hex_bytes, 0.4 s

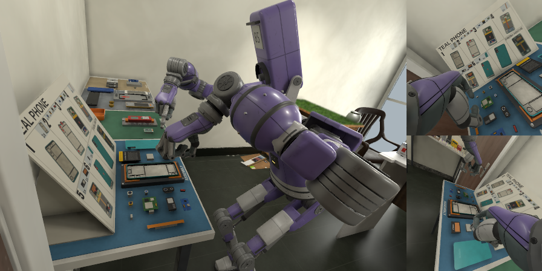R -96 320 768, 0 100 0, -26 0 -97, 0, tips 33 78 94, 29 110 121, 5 40 64, -10 37 59. L -21 297 458, -1 100 0, 93 1 36, 10, tips 17 -29 106, 18 -63 108, 6 -43 74, -10 -40 66. Base. Camera 442, 7 42 90, 99 -17 0

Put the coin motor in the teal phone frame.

800800800800800800FFF80080080080080080080080080080080080088D73C9678168037E4ECF7FA7F47F08038237EE8008008007F47FA7FA800800800
